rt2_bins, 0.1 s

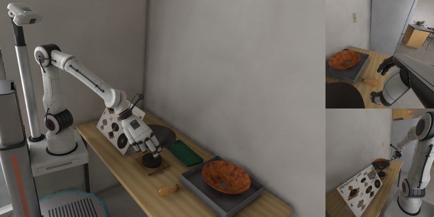R 412 -426 255, 42 4 -91, 6 -100 -1, 74, tips 21 19 176, 34 114 177, 10 114 178, -14 57 94, -31 56 84. Camera -58 -1252 905, 48 77 -42, 86 -50 8

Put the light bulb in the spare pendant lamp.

0 125 122 124 129 125 129 115 128 128 128 128 128 128 128 128 128 128 128 128 128 128 128
